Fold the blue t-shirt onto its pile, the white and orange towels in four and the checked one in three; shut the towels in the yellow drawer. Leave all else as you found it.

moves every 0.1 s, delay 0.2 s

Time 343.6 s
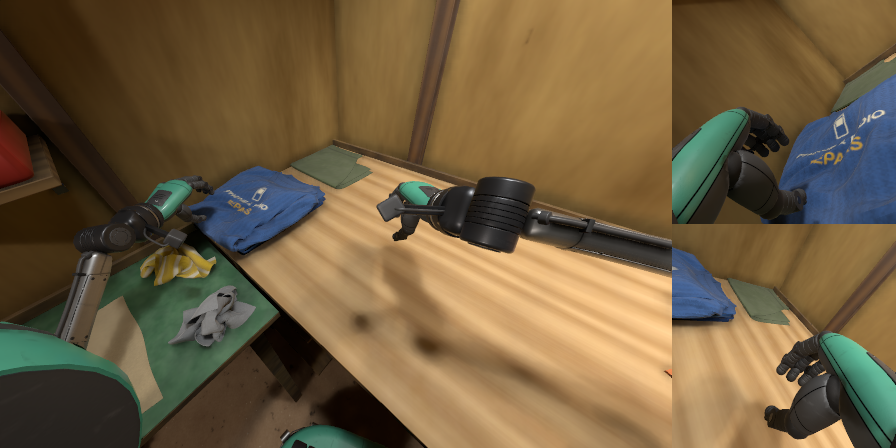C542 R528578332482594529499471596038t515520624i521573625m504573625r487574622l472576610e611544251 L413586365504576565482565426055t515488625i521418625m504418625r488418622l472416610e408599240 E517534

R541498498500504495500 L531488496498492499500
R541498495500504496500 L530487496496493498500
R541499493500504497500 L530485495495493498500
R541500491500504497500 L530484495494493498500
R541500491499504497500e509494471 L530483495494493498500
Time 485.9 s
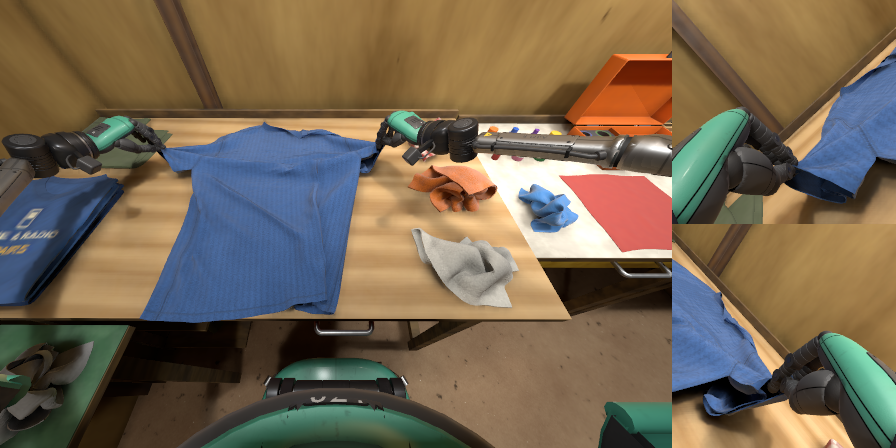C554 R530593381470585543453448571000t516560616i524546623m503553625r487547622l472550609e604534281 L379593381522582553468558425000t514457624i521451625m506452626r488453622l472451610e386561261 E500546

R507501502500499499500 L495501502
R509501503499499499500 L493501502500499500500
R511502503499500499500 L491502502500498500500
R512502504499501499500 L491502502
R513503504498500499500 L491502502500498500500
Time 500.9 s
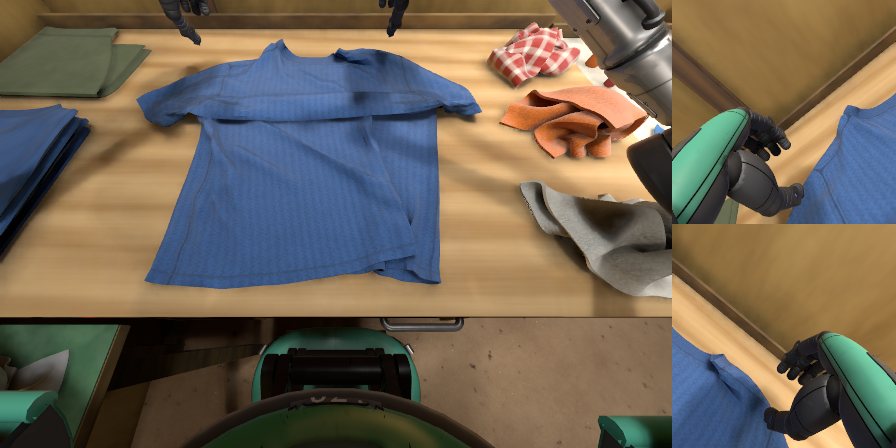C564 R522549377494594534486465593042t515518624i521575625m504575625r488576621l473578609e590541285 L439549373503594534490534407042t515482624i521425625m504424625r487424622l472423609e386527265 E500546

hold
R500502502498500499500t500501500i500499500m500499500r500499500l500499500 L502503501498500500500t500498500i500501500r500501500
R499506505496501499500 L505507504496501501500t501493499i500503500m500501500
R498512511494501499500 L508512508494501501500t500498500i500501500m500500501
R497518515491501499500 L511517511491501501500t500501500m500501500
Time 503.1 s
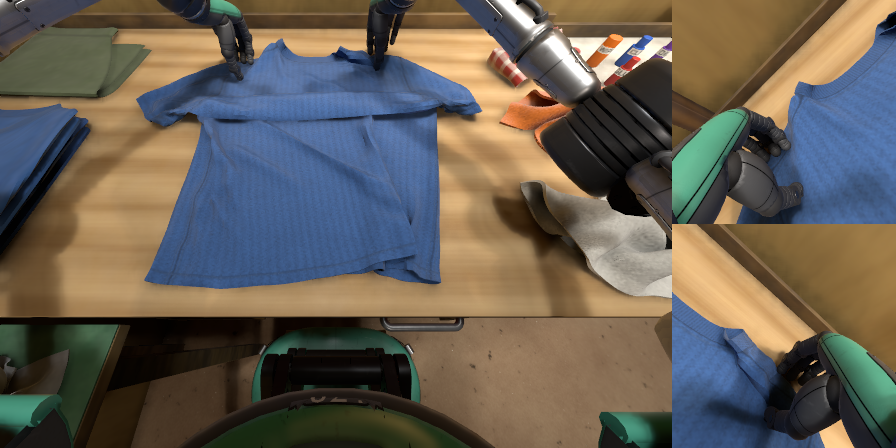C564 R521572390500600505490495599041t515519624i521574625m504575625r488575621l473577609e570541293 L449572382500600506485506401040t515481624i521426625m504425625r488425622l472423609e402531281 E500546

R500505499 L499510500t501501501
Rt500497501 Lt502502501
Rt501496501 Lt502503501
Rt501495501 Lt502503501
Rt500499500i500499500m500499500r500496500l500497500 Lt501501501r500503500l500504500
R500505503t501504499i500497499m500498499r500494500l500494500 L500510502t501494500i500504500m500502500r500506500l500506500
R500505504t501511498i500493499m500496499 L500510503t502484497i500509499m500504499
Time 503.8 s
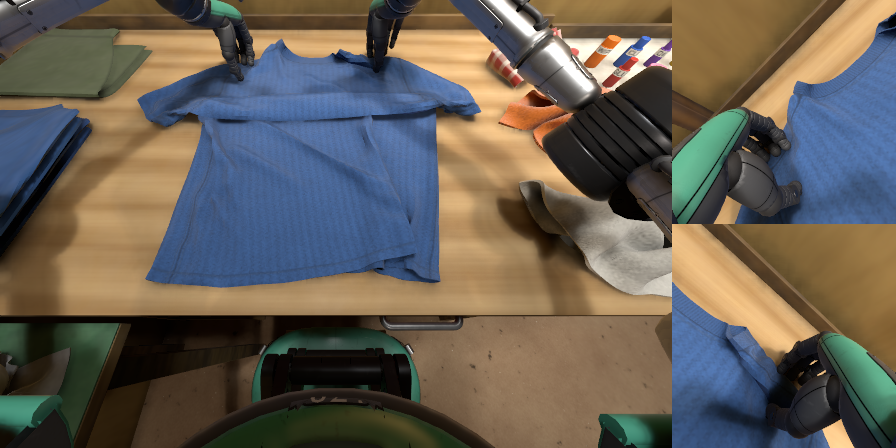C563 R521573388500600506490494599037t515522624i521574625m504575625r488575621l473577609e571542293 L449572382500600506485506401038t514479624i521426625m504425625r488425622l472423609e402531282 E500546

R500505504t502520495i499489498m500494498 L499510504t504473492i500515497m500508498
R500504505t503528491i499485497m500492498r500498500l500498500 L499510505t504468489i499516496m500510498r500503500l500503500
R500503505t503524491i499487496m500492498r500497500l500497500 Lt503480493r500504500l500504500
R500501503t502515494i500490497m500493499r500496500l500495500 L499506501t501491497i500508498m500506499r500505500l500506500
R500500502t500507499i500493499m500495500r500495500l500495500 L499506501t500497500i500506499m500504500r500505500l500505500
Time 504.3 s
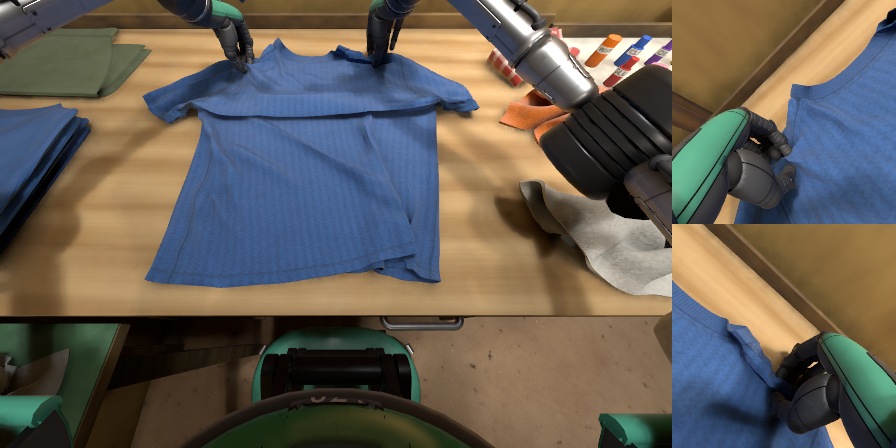C564 R521574389500600505490495599012t516539620i520564624m504568624r488569621l473571609e570542292 L450573383501600506485506401005t517456618i521438623m504433623r488431622l472429609e403531282 E500546

R499500503t500505499r500495500l500495500 L499506503t500498500r500505500l500505500
R499501504t500504500m500497500r500496500l500496500 L500506503t500499501
Ri500492498m500496500r500496500l500496500 L499506503t500496499i500506499m500502500r500503500l500503500
R500501503t500503500i500493499r500497500l500497500 L499506503r500502500
R500501504t500508497i500491497m500495499r500497500l500497500 L500506503t501488495i500509497m500504499r500502500l500502500
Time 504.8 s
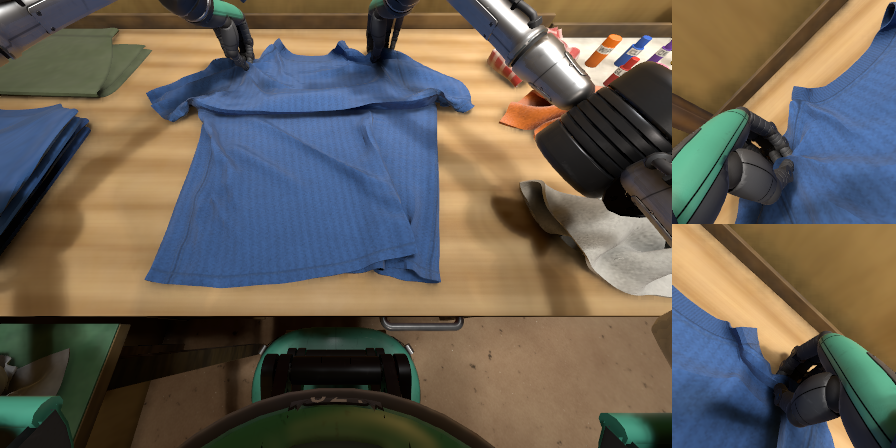C564 R520574390500600506490494599001t517545619i521561624m504562624r488562621l472564610e569542293 L450573384501600507485507401000t517455619i521441623m504439623r488438622l472436609e404531283 E500546

Ri500491497r500497500 L500507503i499510497r500502500l500502500
R500502503t501513495i500488496m501494498l500498500 L500507503t502483492i499512496m500505499
R500502504t501513494 L500507503t502481491i499513495r500502500
R499502504t501519491i499484494m501492497r500499500l500498500 L499507503i500514495m500505499l501502500
R499502504t501520490i498483494r500498500 L499507503t503480490i500515494m500505498r500502500
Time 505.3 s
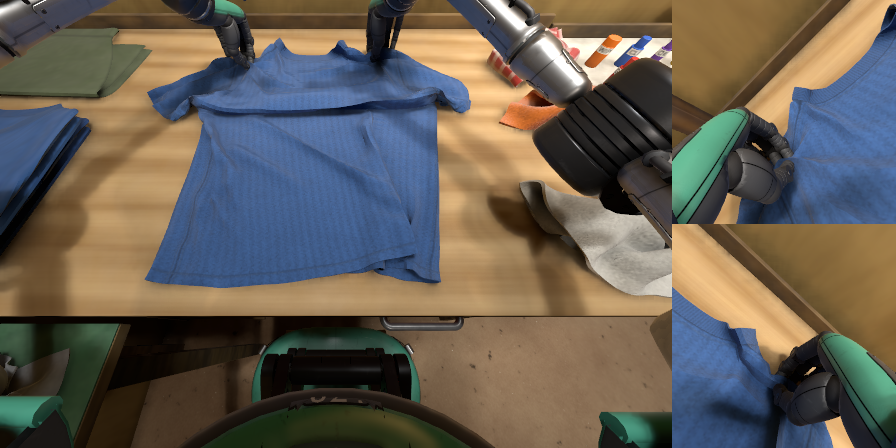C564 R520574392500600506490494599000t517545620i521560625m504560624r488558622l472560610e568541293 L450573385501600507485507401000t516455620i520441624m504441623r488441622l472439609e405531283 E500546

Ri498483493 Ll500502500
Ri499482493m500492497r500498500l500499500 L500507502t502480490i499516494m501505498r500502500l500502500
Rm500491497l500499500
R500502502t502521489i500481493
Rm500491496r500499500l500499500 Lt502479489i498517494m500506498r500501500l500501500
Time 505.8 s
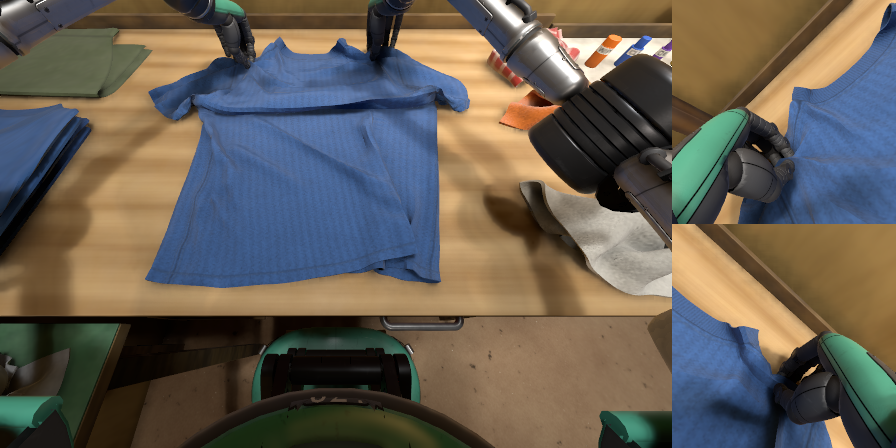C564 R520574393500600506490494599000t517546620i520561625m505560625r488556622l472558610e566541294 L450573386501600507485507401000t517454620i522441624m504443623r488443622l472442609e406532284 E500546

Ri500480493m500491496l500499500
Rt503522488i500480492r500498500
Rm500490496l500499500 Lt503478489i500518493m500506498r500501500l500501500
Rt502523488i499480492l500499500
Lr500502499
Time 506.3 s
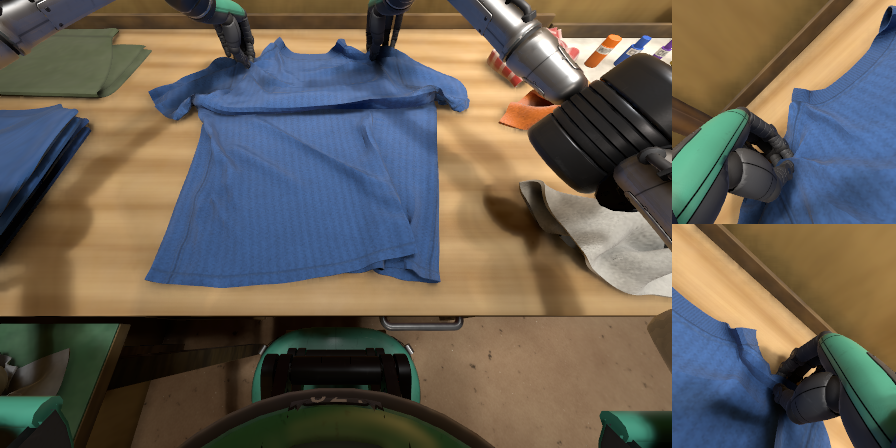C564 R520574393500600506490494599000t517546621i521560626m504559625r488555622l472557610e566540294 L450573386501600507485507401000t516455620i520441625m504444623r488445622l473443609e406531284 E500546

Ri501479492l500499500 Lt503477488i499519493m501506497l500501500
Rt503524488r500499500
Lm501507497r500501500
Rt502524487m501490495l500499500 Lt503476487i500519492l500501500
Rm501489495r500499500 Lr500501500
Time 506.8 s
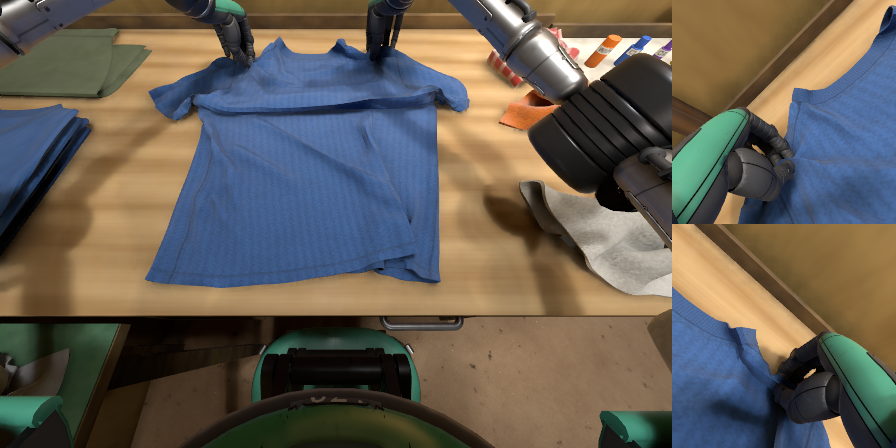C564 R520574393500600506490494599000t517546621i522560626m503558625r488554622l472555610e566540294 L450573386501600507485507401000t516455621i520442625m504444624r487446621l473445609e406531284 E500546

hold
Lt503475487
R500501502500500500500 L500507501
R500499502501500500500 L499504502499500500500r500501500
R500495503502500500500i497478491 L499499503501500500500m500507497
R501489503504500500500t501524487r500499499 L498493504503500500500i498520492
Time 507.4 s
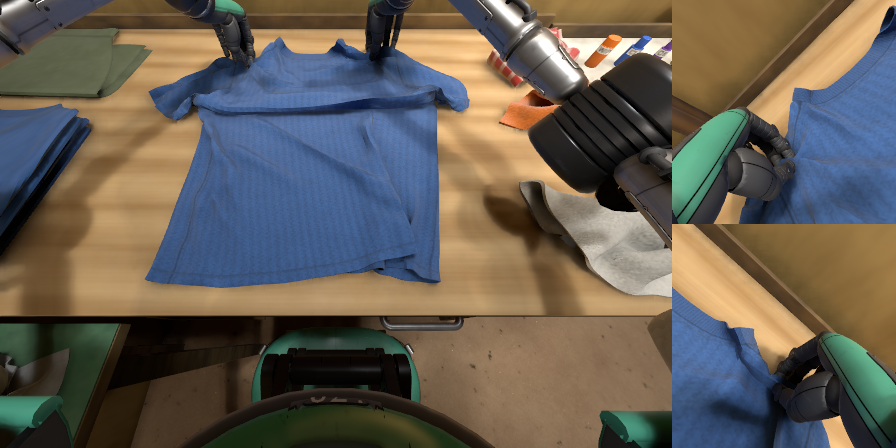C564 R520573393500600506490494599000t518546621i522561626m503558626r487553622l472554610e566540294 L450573386501600507485507401000t517455621i521442625m505445624r487447621l473446609e406531284 E500546

R502484503505499501500 L497487505505500499500l500501500
R502483503505499501500e507493499 L497483506506500499500m500507497
R502484504505500500500 L497483507506500499500t504475487r500501500
R502486505506500500500 L498485509505500499500
R502490506506500501500 L497489511506500499500i501521491
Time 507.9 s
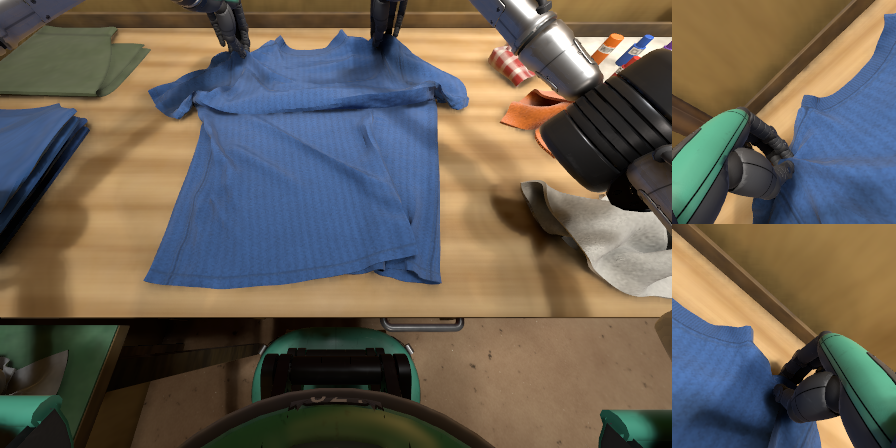C564 R521568394499599513490487599000t516546621i517561626m503558625r487552621l472554610e569539293 L449568388502599513485513402000t515455621i519441626m504445624r487448621l473446609e405530283 E500546

R502493508506500501500 L498492512506500499500t504474486i501522491m501508497l500501500e502497501
R502496509507500501500 L498496514507500499500e503498502
R502498510507500500500t504524487 L498497516507500499500
R503501511507500500500 L498501516507500499500r500501500
R502501511506500501500 L498501515506500499500m501508496
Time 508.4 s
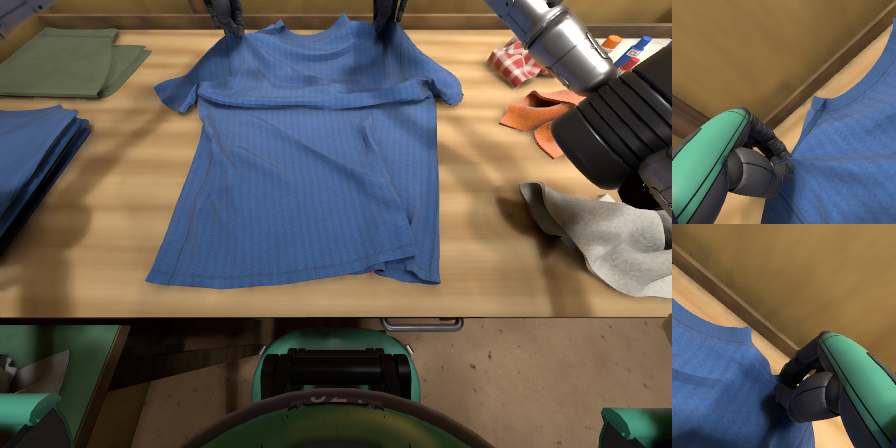C564 R522562399498597524490476596000t516546621i517561626m503558625r487552621l472554610e571538293 L448562395504597524485524404000t514455622i516441626m504446624r487449621l472447609e406529284 E500546

R501502508505500501500 L498501512505500500500
R500500505 L500500508504500500500
R501500503502500500500 L500501504
hold
hold
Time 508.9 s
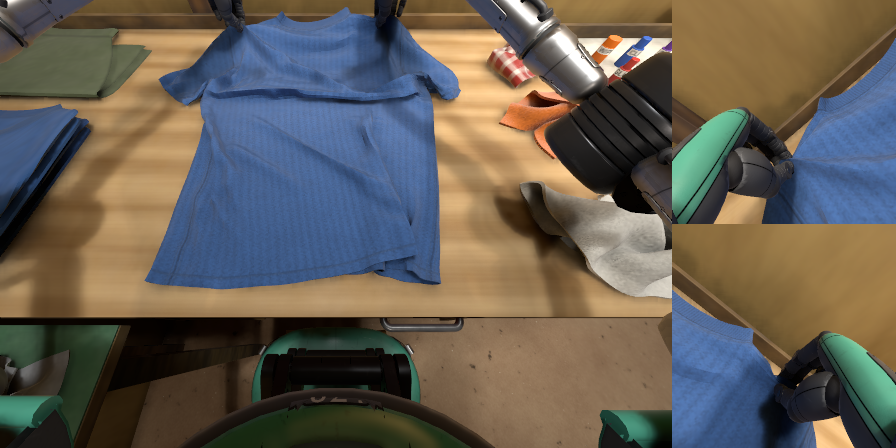C564 R523563404497594533490467594000t516546621i517561626m503558625r487552621l472554610e570540293 L447563403505594533485534407000t515455622i516441626m504446624r487450621l473447609e409531285 E500546

hold
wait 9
R500500501 L499500501
R500501503 L499501504501500500500
R500503507502500500500 L499503507502500499500
R501504510 L500504510502500499500
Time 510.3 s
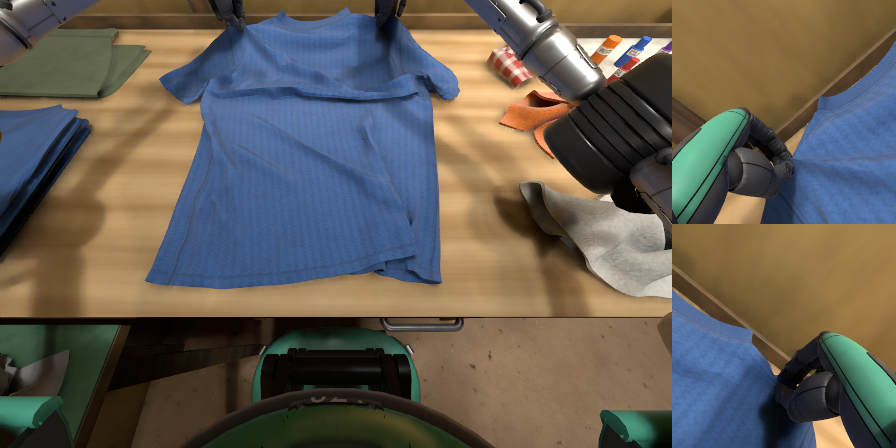C564 R523563405497594534490466593000t516546621i517561626m503558625r487552621l472554610e570540293 L447563403505594534486534407000t515455622i516441626m504446624r487450621l473447609e409531286 E500546

R501506511503500500500 L499505511502500500500
R501506512503501500500 L498506512503500500500
R501509511503500500500 L498509511503500500500
R501509510 L499510509
R501511508502500500500 L499510507502500500500
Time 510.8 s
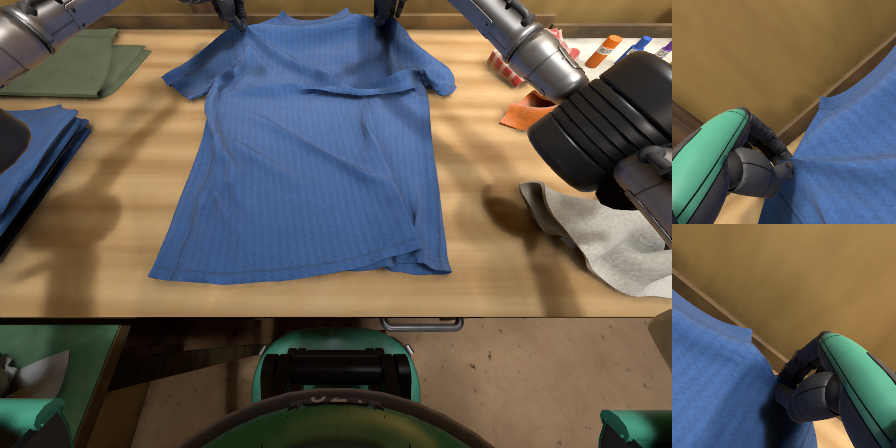C564 R523566410497593537491462592000t516546621i517561626m503558625r487552621l472554610e565540293 L446565409505593537486538408000t515455622i516441626m504446624r487450621l473447609e414533288 E500546

R501510506l500499500 L499510506
R501508504 L499508504
R500504502 L500505502501500500500
R500501501
hold
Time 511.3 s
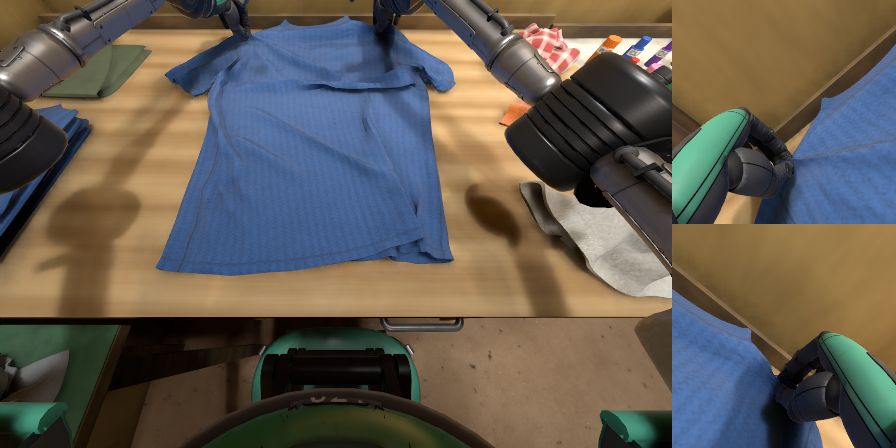C564 R524571414497592540490460591000t516546621i517561626m503558625r487552621l472554610e560540294 L445571412506592539486540409000t515455622i516441626m504446624r487450621l473447609e418536289 E500546

hold
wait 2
Rt503520489i503480492m501492496r500502501l500502500 Lt504477488i503520492m500506497r500498500l499499500
Rt501503497i503492496m501501498r500509501l500507500 Lt502495496i503508496m500496499r500491501l498491501
Rt499483503i503506499m501511500r500514500l498516500 Lt501516502i503492500m500489501r500481501l498484501
Rt498475504i502511500m501513500r500518500l500519500 Lt500524503i503487500m500484501r500483500l500483500
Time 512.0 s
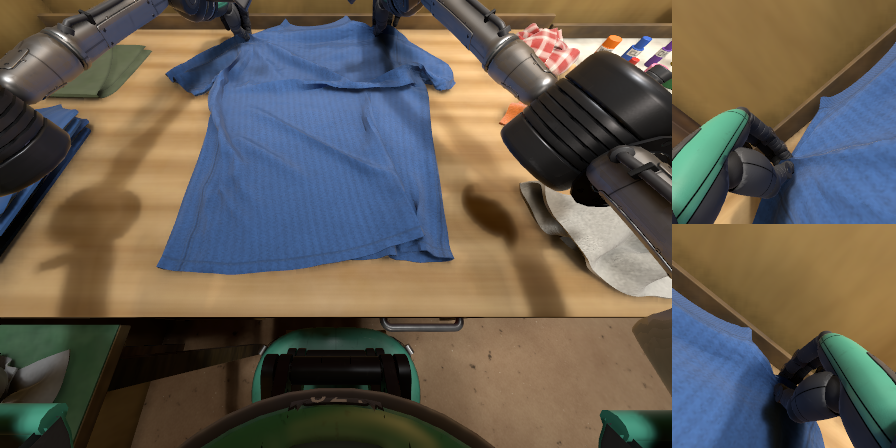C564 R523571415497592540490460591000t516546621i518561626m503558625r487553622l472554609e559540294 L446571413506591540486541410000t515455622i517441626m504446625r487449621l472447609e418536290 E500546

Rt498473503i502513500m500513500r500512500 Lt499526503i503484500m500484501r500490499
Rt499485501i501508500m500507500r500508500 Lt499515501i502491500m500491500r500493499l501492499
Rt500495500m500502500 L500501500t499510501i501497500l501495500
R500501500t500498500 Lt500508501i500501500l501497500
Ri500499500 Lt500508501
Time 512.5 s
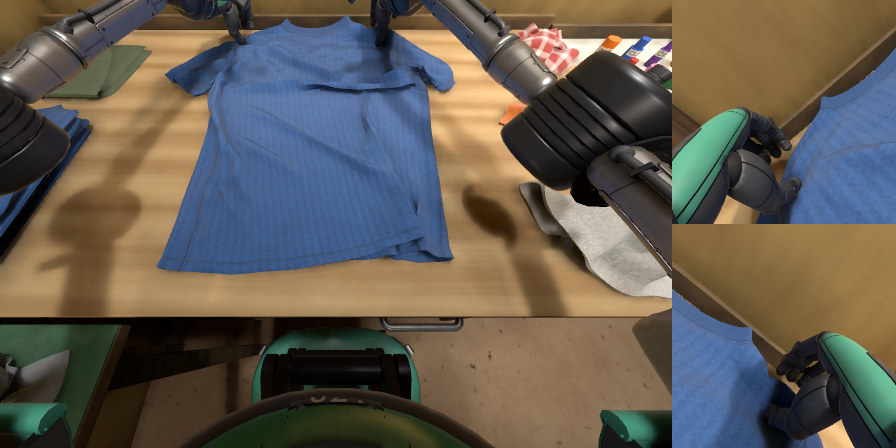C564 R524571415497592540490460591037t515521624i521573625m504573625r487572622l472574610e559540294 L445571413506591540486541410034t515476624i522427625m504427625r487430621l472427609e418536290 E500546

Lt500508501
Rt500499501
Lt500508501
Lt500508501
R500500500t500495500i500503500m500503500r500503500l500504500 L500502499t500512501i500497500m500497500r500497500l500497500
R500497499t500494500 L500500498
R500493497t500493500 L499496497499500500500t500512500m500498500
R500487494499500500500 L499490494t500510500
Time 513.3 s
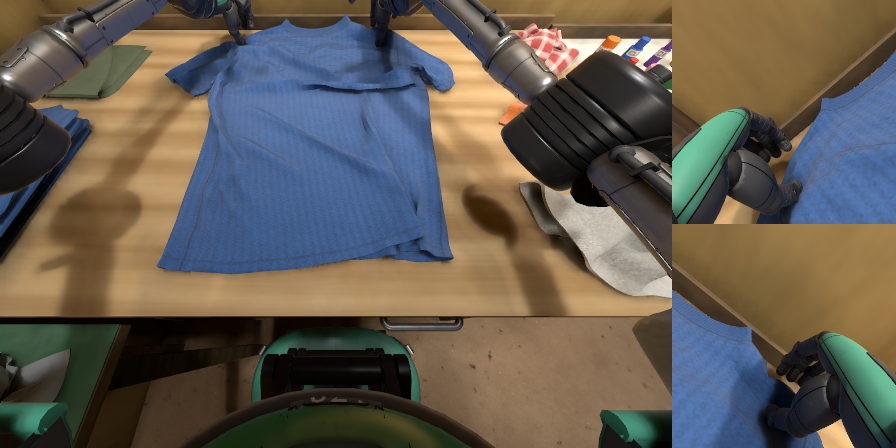C564 R524571414497592540490460591036t515521624i521572625m504573625r487573622l472575610e559540294 L446570413506591540486541410037t515479624i521427625m504427625r487427621l473425609e418536290 E500546

R500482490t500499500 L500484490499500500500
R501479485499499500500t500502500 L499480485498500500500t500498500
R502478481498499500500t500503500 L499478481497501500500t500493500e480488491
R504478477497498500500e526496496 L499477478497501500500t500492500e478487489
R504478474496497500500e527495494 L498479475497501501500e478489487
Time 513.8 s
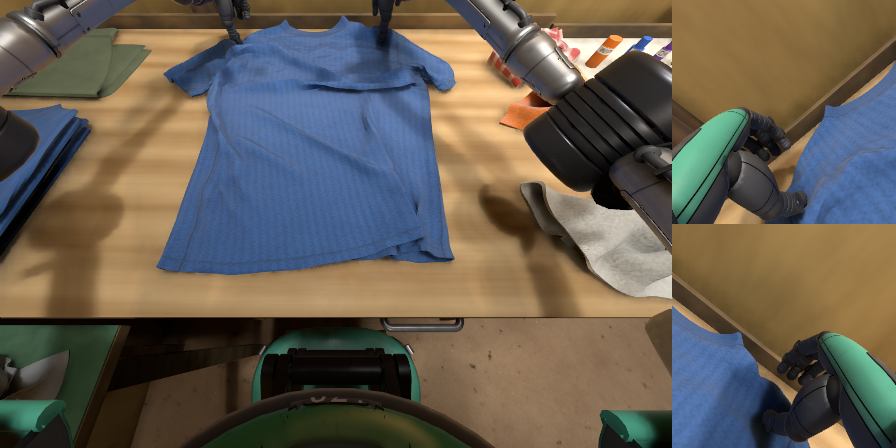C564 R524564410497592539490461592044t515516624i521575625m504575625r487576622l472578610e566540293 L445564408505592538486539409050t515490624i521425625m504425625r487424621l473422609e413534287 E500546

R504477472496497500500e526495493 L497478473497502501500
R504477471497497500500 L497477473497502500500
R504477471497497500500 L498477473496502500500t500499500
R505478472496497500500 L498478474496502500500
R505480474496497499500 L498481475497501500500
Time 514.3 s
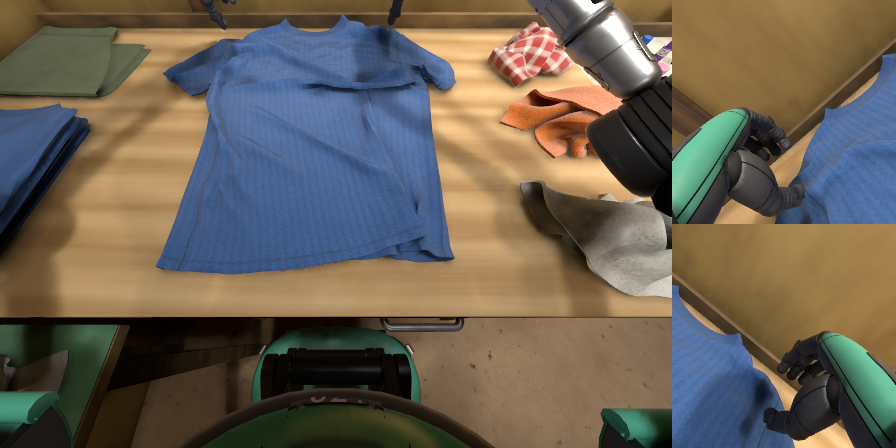C564 R526552396496594534486466593042t515518624i521575625m504575625r487576622l472578610e580538290 L444552395505594534483534408043t515482624i521425625m504425625r487424621l473422609e401528280 E500546

R503484480497497500500 L498484480498501500500
R501489486498498500500 L499489487498501500500
R501493492 L499494493
hold
hold
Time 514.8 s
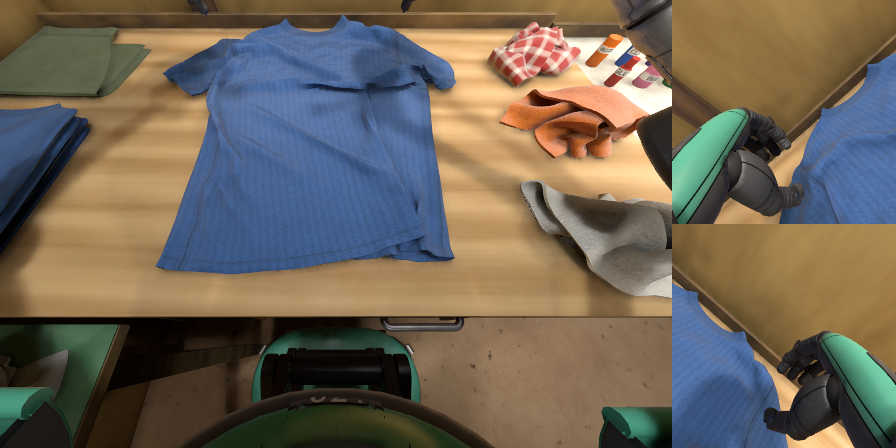C564 R528543384495596529481470594042t515518624i521575625m504575625r487576622l472578610e588536287 L443543384506595530481530407042t515482624i521425625m504425625r487424621l473422609e394525275 E500546

hold
R500496500 L501496500
R500489499e495497498 L501488499e504499501
R500480498501500500500e490493496 L500480498501500501500e507497500
R500473497e487487494 L500473497e509492499
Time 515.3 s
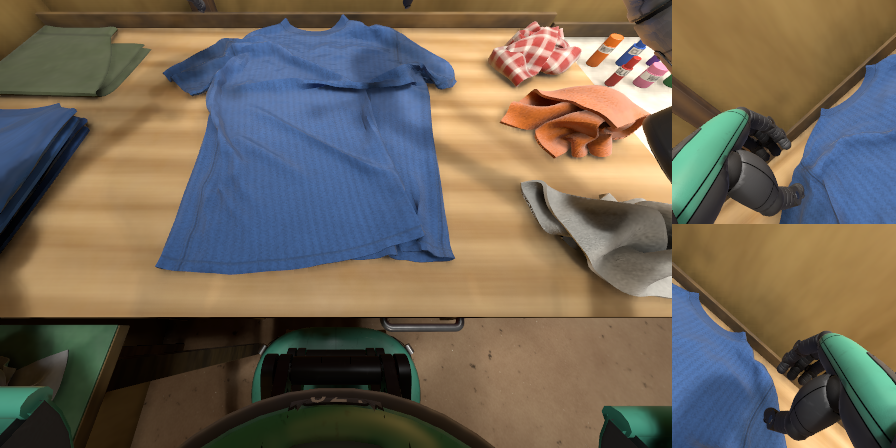C564 R528541383495596529481471594042t515518624i521575625m504575625r487576622l472578610e588536287 L443542383506596529481530406042t515482624i521425625m504425625r487424621l473422609e394524274 E500546

R500472497e486484495 L500472497e511490500
R500475499e487482495 L500475500500500500500e511488500
R500480501e490482494 L500480501e510486498
R500482501e491481494 L500481501e509485497
R500482500e491481494 L500481500e509485498
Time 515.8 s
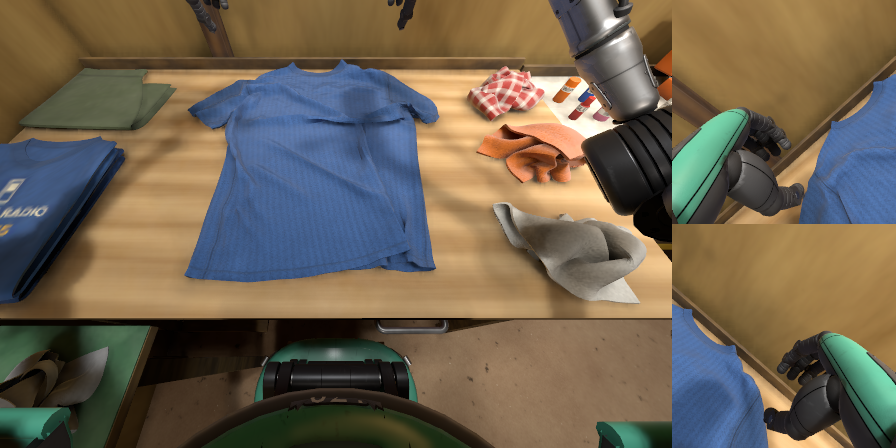C560 R528542389495595530481470594042t515518624i521575625m504575625r487576622l472578610e582543292 L443542389505595530481530407042t515482624i521425625m504425625r487424621l473422609e399535282 E500546

R500482499e491482494 L500482500e509485498
R500482500e491482494 L500482500e509485498
R500483501e491482494 L501483500e510486498
R500483501e489482495 L500483501e512486499
R500485501e489483494 L500485501e513487499
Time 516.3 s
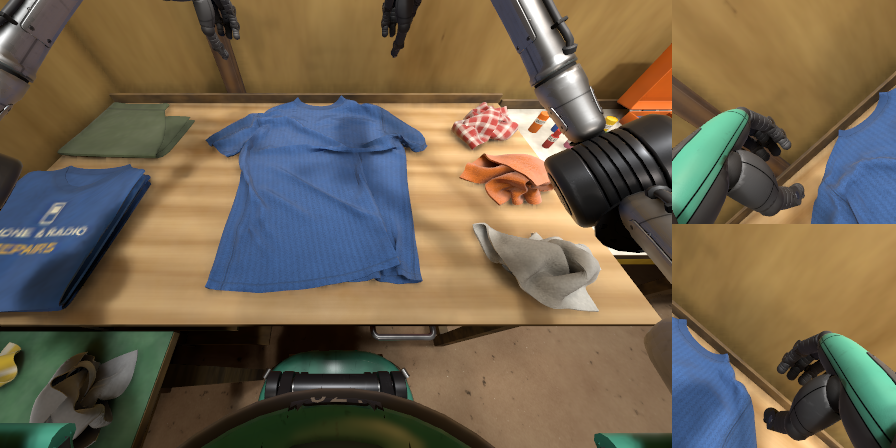C556 R528546396495595529481470594042t515518624i521575625m504575625r487576622l472578610e577547295 L443546396506595530481530407042t515482624i521425625m504425625r487424621l473422609e404541287 E500546

R500491500499500500500e489486494 L500490501499500500500e512491498
R500499500e492496497 L500498500e509499500
Re496502499 Le504504501
L500502501
hold
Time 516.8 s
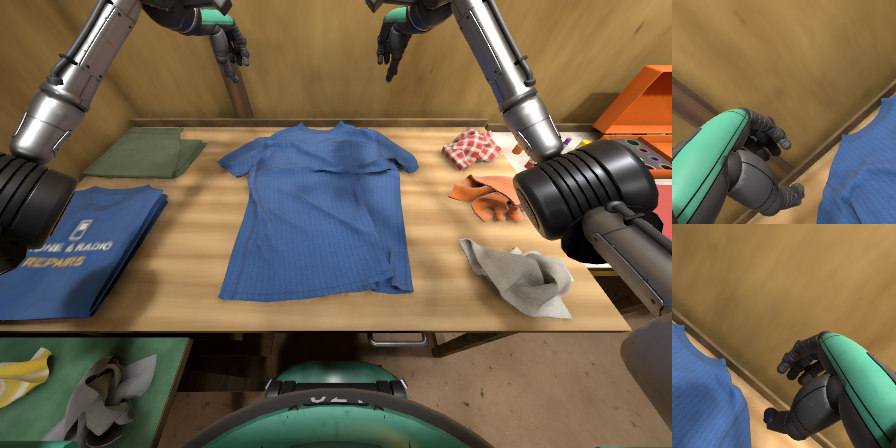C553 R528552401495596528481471594042t515518624i521575625m504575625r487576622l472578610e571550297 L443552401506596529481529406042t515482624i521425625m504425625r487424621l473422609e410546291 E500546

hold
R500497499
B494497500
B485491500
B474484500
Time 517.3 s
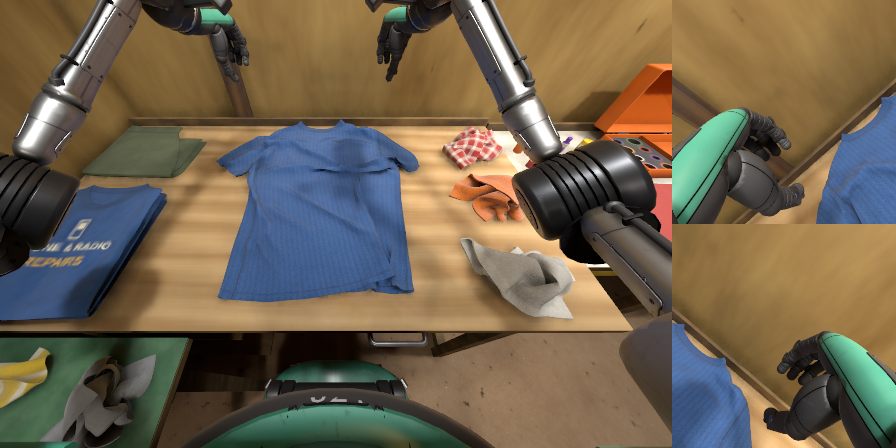C554 R528552401495596529481471594042t515518624i521575625m504575625r487576622l472578610e571551297 L443552401506596529481529406042t515482624i521425625m504425625r487424621l473422609e410547291 E500546

B464478500
B456474500
B452471500
B450469500
B450469500
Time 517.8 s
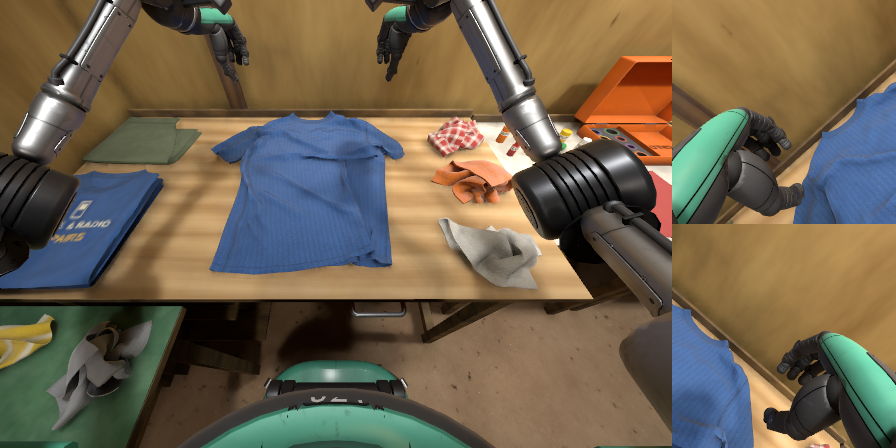C554 R528552401495596529481471594042t515518624i521575625m504575625r487576622l472578610e569550299 L443552401506596529481529406042t515482624i521425625m504425625r487424621l473422609e409546293 E500546

B452471500
B458475499
B465479499
B474484500
L498503504 B484490500
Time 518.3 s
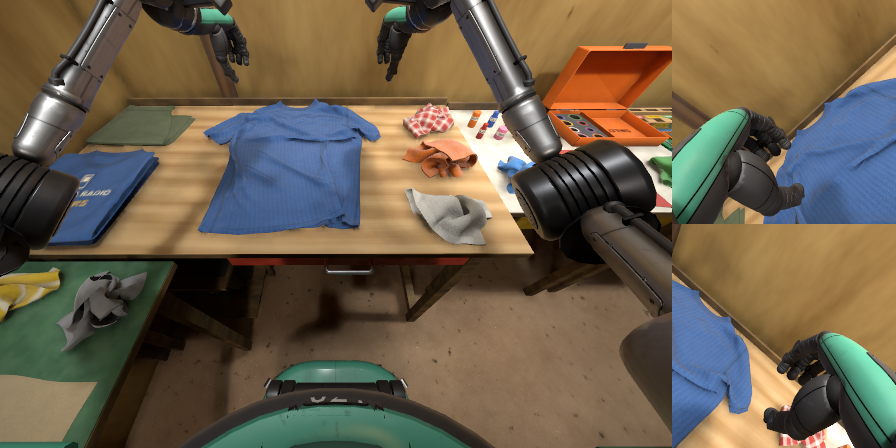C553 R528551401494596529481470594042t515518624i521575625m504575625r487576622l472578610e569551300 L443551401505596529481530406042t515482624i521425625m504425625r487424621l473422609e409547293 E500546

hold
hold
hold
hold
hold
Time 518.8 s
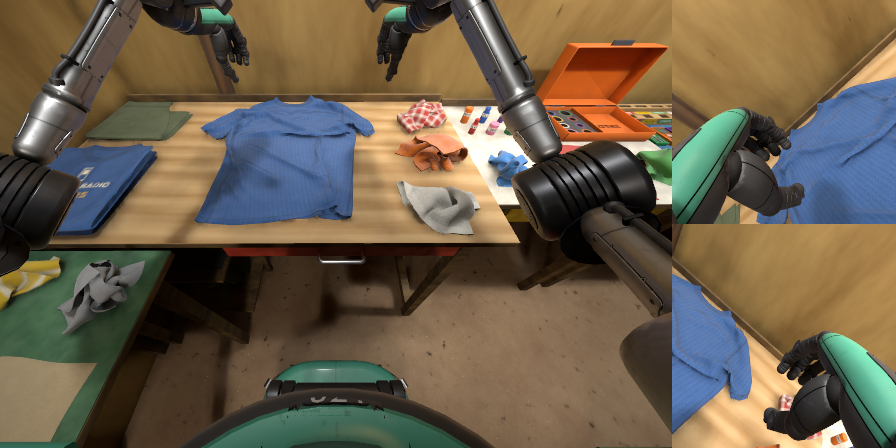C554 R528552401495596529481471594042t515518624i521575625m504575625r487576622l472578610e571550296 L443552401506596529481529406042t515482624i521425625m504425625r487424621l473422609e411546290 E500546

hold
hold
hold
hold
hold
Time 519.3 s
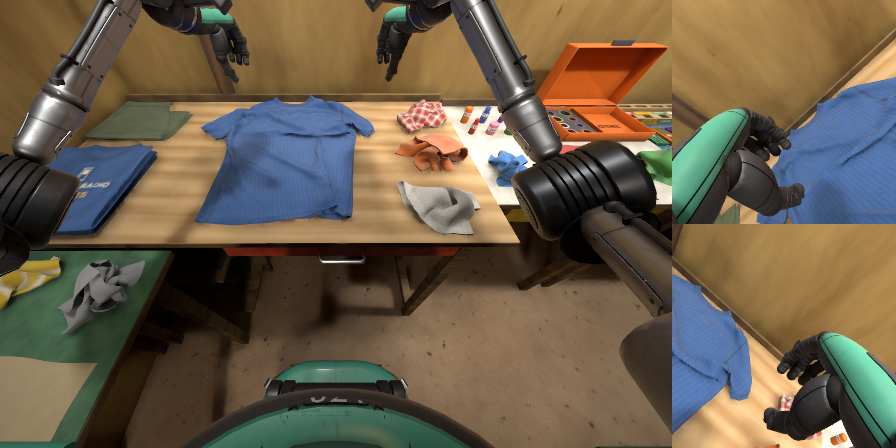C553 R528552401495596529481471594042t515518624i521575625m504575625r487576622l472578610e571550297 L443552401506596529481529406042t515482624i521425625m504425625r487424621l473422609e410546291 E500546

R499502496t500502500r500499500l500499500 L499502496t500498500i500501500r500501500l500501500
R497505492499501500500t500506499i500498500m500499500 L497505492499499500500t500494499i499503500m500501500
R495511487t500501500i500499500 L493510486t500497500i499501500
R492514482498502500500 L490514480498498500500t500501500
R490518478498502500500 L488519476497498500500i500499500
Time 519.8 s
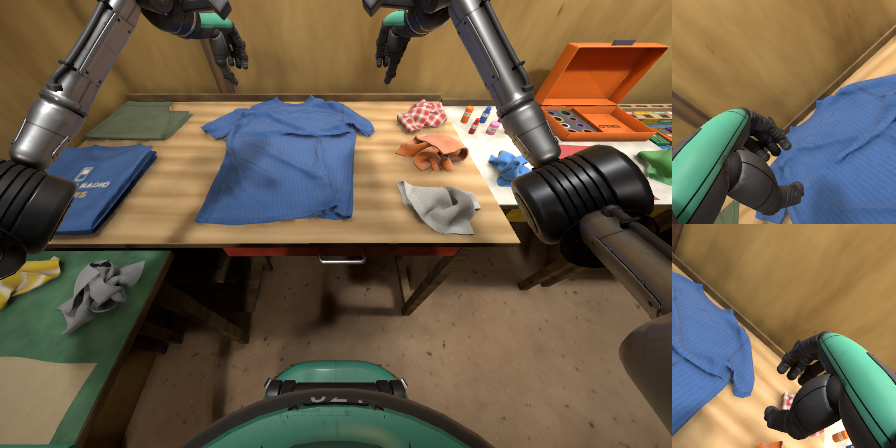C554 R527553399495596528482472594039t515521624i521574625m504575625r487575622l472577609e571552296 L442553399505596528481529406038t515479624i521426625m504425625r487425621l473423609e409548290 E500546

R489519476497502499500 L488520474497497500500
R490521475497503499500 L488520473497497500500
R489521475497503500500 L487520473497498500500
R490521476497502500500 L487521473497498500500
R490521476497502500500 L487521474497497500500
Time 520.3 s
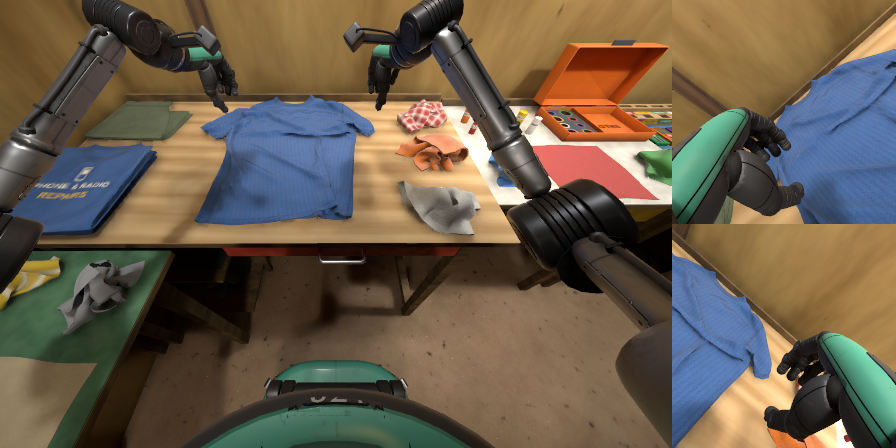C554 R522564386497597524486475596040t515519624i521574625m504574625r487575622l472577609e574561292 L436564385504597524486525404040t515481624i521426625m504425625r487425621l473423609e398554280 E500546

R489521475497503500500 L487521474497497500500
R489521475497503499500 L488521473497498500500
R489521475497502499500 L488521473497498501500
R489521475497502500500 L487520474497498501500
R490520476497502500500 L487520474497497500500e483492474
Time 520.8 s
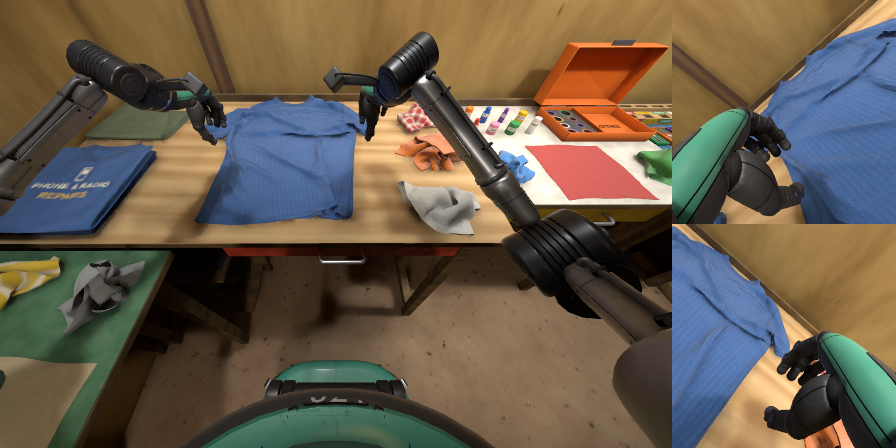C554 R517575373498598520491480598040t515519624i521574625m504574625r487575622l472577609e576570287 L429576371503598520490520403040t515481624i521426625m504425625r487425621l473423609e388558267 E500546

R490520476497502500500 L487521473497497500500
R490521475497503499500e501510492 L487521473497498500500
R489522475497503499500 L487521473497498500500
R489521476497502500500 L487521473497497500500
R489520476497502500500 L488520474497497500500
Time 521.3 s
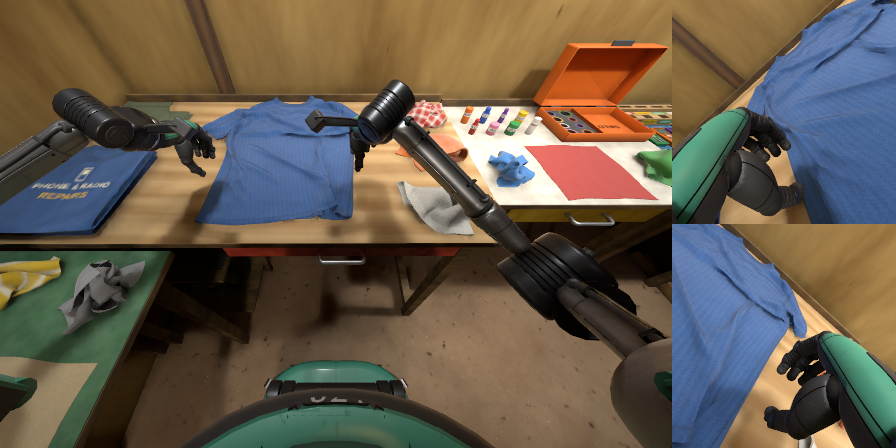C553 R511587359499599515495485599040t515519624i521574625m504574625r487575622l472577609e576577282 L422587357501599516495516401040t515481624i521426625m504425625r487425621l473423609e379554252 E500546

R491519477498502500500 L489519476497498500500
R492516480498502500500 L490516479497498500500
R494513485 L492512484
R496508491499501500500 L495508490499499500500
R498504496 L498504495
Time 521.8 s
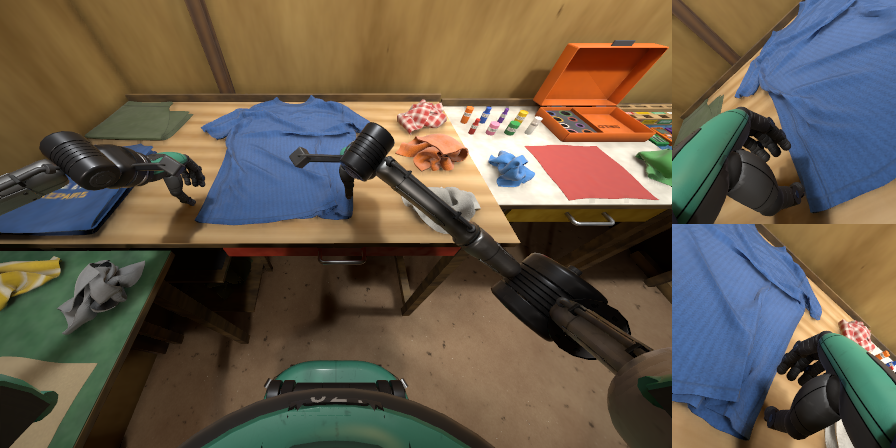C553 R506597348500599511499489599040t515519624i521574625m504574625r487575622l472577609e575583277 L416597344500599511499511401040t515481624i521426625m504425625r487425621l473423609e374545241 E500546

hold
L500500500499500500500
hold
L500499500
hold
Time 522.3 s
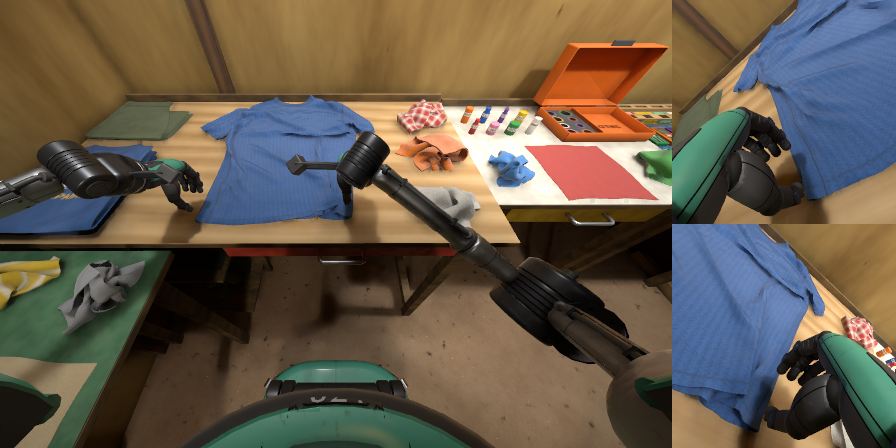C554 R505599346500599510500490599040t515519624i521574625m504574625r487575622l472577609e575584276 L415599342500600510500510400040t515481624i521426625m504425625r487425621l473423609e373543239 E500546

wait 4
R500502500 L501502500
R500505500499500500500 L500505500
R501511501498500500500 L500511501499500500500
R501515502498500500500 L499515502498500500500
R502519502498500500500 L499518502497500500500
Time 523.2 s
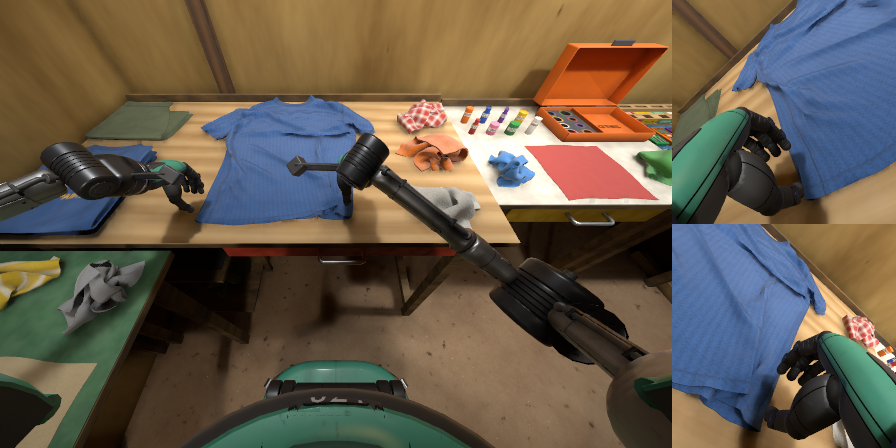C554 R505600346500600509500491600040t515519624i521574625m504574625r487575622l472577609e575585276 L415600342500600510500510400040t515481624i521426625m504425625r487425621l473423609e373543239 E500546

R502519502498500500500 L499519502497500500500
R501517502498500500500 L500517502
R501514501 L500514501
R501511500499500500500e502500499 L500511500
R501508500 L500508500
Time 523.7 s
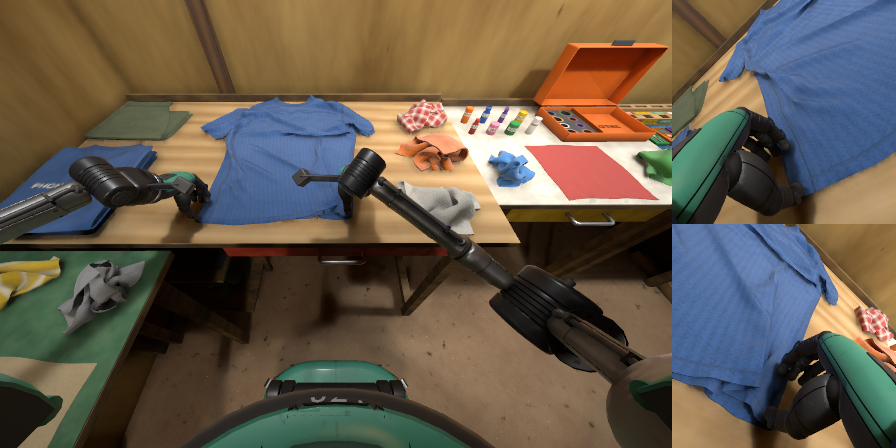C554 R506610347500600506500494600040t515519624i521574625m504574625r487575622l472577609e575586274 L414610343500600505500505400040t515481624i521426625m504425625r487425621l473423609e375549241 E500546

R500505500 L500506500
R500505500 L500506500499500500500
hold
hold
hold
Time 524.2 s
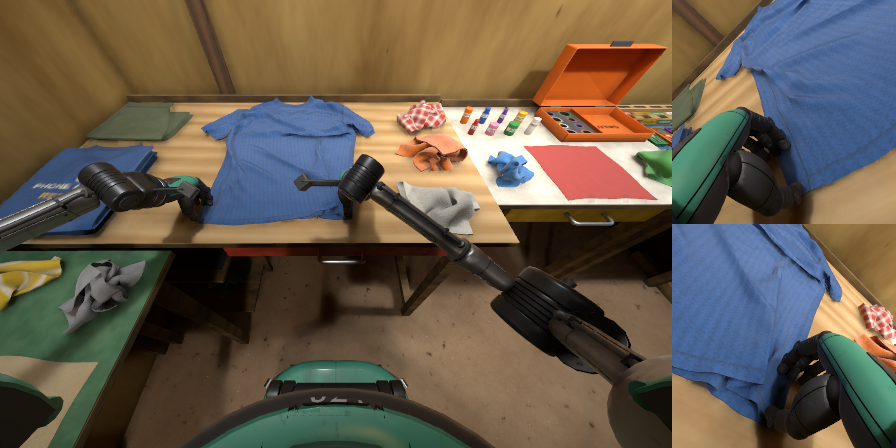C553 R506612348499600505500495600039t515520624i521574625m504574625r487575622l472577609e575587274 L414612344500600505500505400040t515480624i521426625m504425625r487425621l473423609e375551242 E500546

R500504500t500501500r500496500l500496500 L500506499t501499500r500504500l500504500
R500504499t501509499i500496500m500498500r500494500l500494500 L500506498t501491499i500505500m500502500r500506500l500506500
R500504498t502520496i500490499m500495499 L499505498t502480496i500511498m500505499
R500504498t503531490i499484496m500491497 L499505498t503469491i500517496m500509498
R500504499t503530489i499484496m500490498r500497500l500496500 L500505498t504469489i500517495m500510497r500503500l500503500
R500502498t502519492i499488496m500491498r500495500l500495500 L500503498i500513496m501509498r500505500l500505500
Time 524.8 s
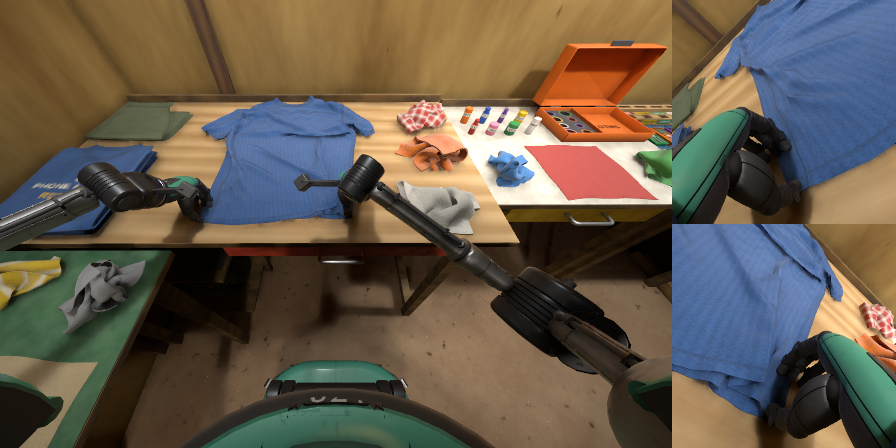C553 R506612347499600505500495600030t515527623i521570625m504573625r487570622l472572610e575587273 L414612343500600504500504400030t515474623i521430625m504427625r487430621l473428609e375551242 E500546

R500500497t501507498i500492498r500494500l500494500 L500502496t501492497i500509498m500507499r500506500l500506500
R500500497t501504500m500495500r500494500l500495500 L500502496t501494498i499508498m500504500r500505500l500505500
R500501497t500503500i500492499l500496500 L500502496t500496499i499508498m500504500r500504500l500504500
R500501497m500496500r500497500l500496500 L500502497t500495499i499508498r500504500l500504500
R500501497i500491498m500496499r500497500 L500502497t500496499
